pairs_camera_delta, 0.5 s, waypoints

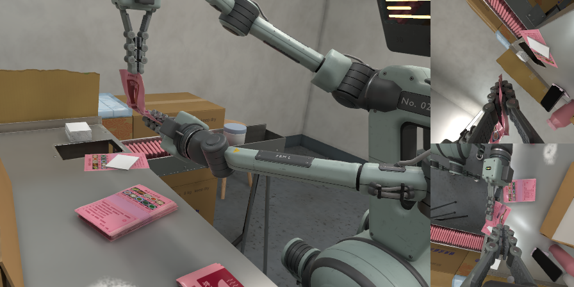R -162 -161 703, -9 94 34, -80 13 -58, 2. L -142 -56 769, -61 -31 73, -50 86 -5, 2. Camera 1121, 9 -94 -34

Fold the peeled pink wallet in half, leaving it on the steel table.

R: position x=+0 y=+0 z=+0 grip=-1 | L: position x=+7 y=-18 z=-2 rotation rx=+13.0 ry=+6.5 rz=-14.9 grip=-2
